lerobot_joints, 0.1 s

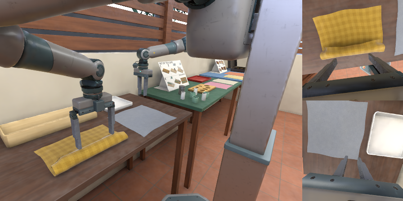R joints 66 34 -91 100 -112 79 -22, 563 -158 108, 0 0 -100, 100 0 0, 39. L joints 49 68 -93 132 49 -72 72, 340 336 83, 0 0 -100, 0 -100 0, 128. Torso joints 880. Base. Camera -155 619 430, 60 -73 -33, -76 -65 4
{"right_j1.pos": 65.8, "right_j2.pos": 34.4, "right_j3.pos": -90.9, "right_j4.pos": 100.2, "right_j5.pos": -112.5, "right_j6.pos": 79.2, "right_j7.pos": -21.8, "right_grip.pos": 30, "left_j1.pos": 49.4, "left_j2.pos": 68.0, "left_j3.pos": -93.5, "left_j4.pos": 132.3, "left_j5.pos": 49.1, "left_j6.pos": -71.6, "left_j7.pos": 71.6, "left_grip.pos": 100, "t1.pos": 880.0, "forward.pos": 0.0, "left.pos": 0.0, "turn_left.pos": 0.0}

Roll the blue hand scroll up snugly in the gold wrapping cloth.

{"right_j1.pos": 65.8, "right_j2.pos": 34.3, "right_j3.pos": -90.9, "right_j4.pos": 100.2, "right_j5.pos": -112.5, "right_j6.pos": 79.2, "right_j7.pos": -21.8, "right_grip.pos": 30, "left_j1.pos": 47.9, "left_j2.pos": 67.2, "left_j3.pos": -94.1, "left_j4.pos": 130.7, "left_j5.pos": 47.4, "left_j6.pos": -70.2, "left_j7.pos": 70.9, "left_grip.pos": 100, "t1.pos": 880.0, "forward.pos": 0.0, "left.pos": 0.0, "turn_left.pos": 0.0}
